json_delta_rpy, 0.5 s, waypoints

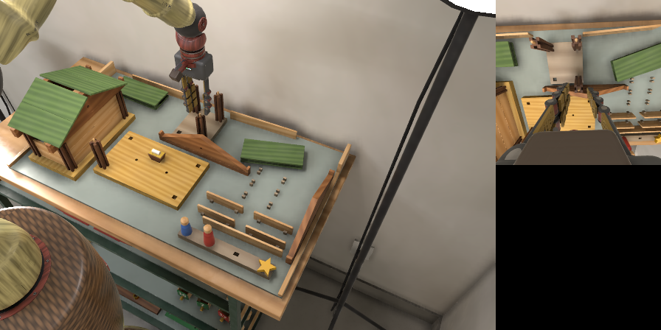R 675 156 177, 0 0 -100, 28 -96 0, 38. Base. Camera 95 -572 1025, 47 43 -77, 68 -73 0

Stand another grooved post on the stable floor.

{"arm": {"position": {"x": 0.3, "y": -0.7, "z": -66.0}, "rotation": {"roll": -0.1, "pitch": -0.5, "yaw": 0.0}}}
